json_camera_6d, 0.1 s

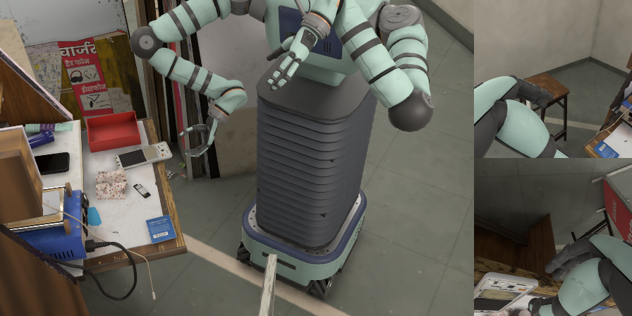R -156 -44 1557, -94 30 -16, 26 94 23, 34, tips 13 16 105, 18 63 105, 4 63 105. L 74 -190 1137, -71 51 50, 2 -69 73, 81, tips 13 10 103, 18 -89 104, 3 -90 105. Camera 1034, -1 -74 -67
{"right": {"position": [-0.156, -0.044, 1.557], "rotation": [-0.218, -0.170, 0.961, 0.258, 0.940, 0.225], "gripper": 0.034, "thumb": [0.013, 0.016, 0.105], "index": [0.018, 0.063, 0.105], "middle": [0.004, 0.063, 0.105]}, "left": {"position": [0.074, -0.190, 1.137], "rotation": [-0.709, -0.521, -0.475, 0.017, -0.686, 0.727], "gripper": 0.081, "thumb": [0.013, 0.010, 0.103], "index": [0.018, -0.089, 0.104], "middle": [0.003, -0.090, 0.105]}}

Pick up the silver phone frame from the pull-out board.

{"right": {"position": [-0.157, -0.037, 1.565], "rotation": [-0.265, -0.406, 0.875, 0.115, 0.887, 0.447], "gripper": 0.034, "thumb": [0.013, 0.016, 0.105], "index": [0.017, 0.063, 0.105], "middle": [0.003, 0.063, 0.105]}, "left": {"position": [0.074, -0.190, 1.138], "rotation": [-0.709, -0.521, -0.475, 0.017, -0.686, 0.727], "gripper": 0.081, "thumb": [0.013, 0.010, 0.103], "index": [0.018, -0.089, 0.104], "middle": [0.003, -0.090, 0.105]}}
